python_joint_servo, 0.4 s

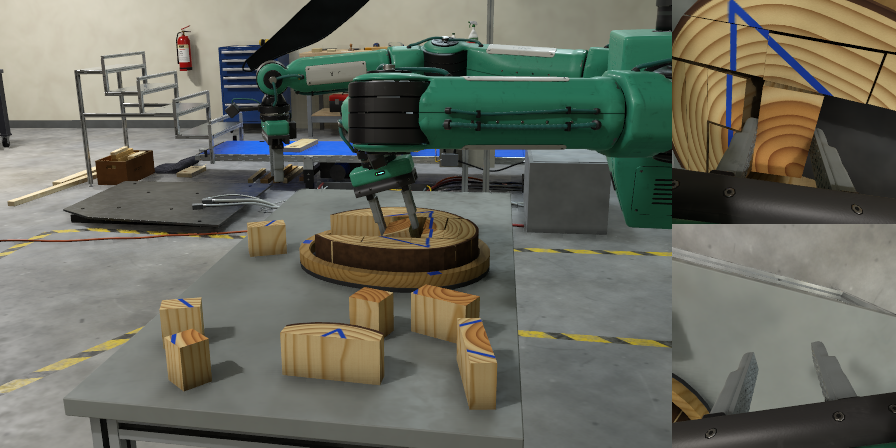R joints 96 9 -106 32 -74 86 -6, 825 -173 108, 1 0 -100, 47 -88 1, 51. L joints 94 26 -99 101 108 -85 -14, 505 54 68, -28 -2 -96, 96 6 -28, 48. Torso joints 570. Camera 243 1321 441, 28 -92 -27, -96 -28 -3
right.servo_j([1.671, 0.151, -1.855, 0.553, -1.299, 1.506, -0.113])
right.gripper.move(0.051)
left.servo_j([1.638, 0.449, -1.732, 1.754, 1.877, -1.488, -0.239])
left.gripper.move(0.048)
torso.move(0.570)

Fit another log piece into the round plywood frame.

left.servo_j([1.633, 0.449, -1.733, 1.755, 1.873, -1.485, -0.238])
left.gripper.move(0.038)
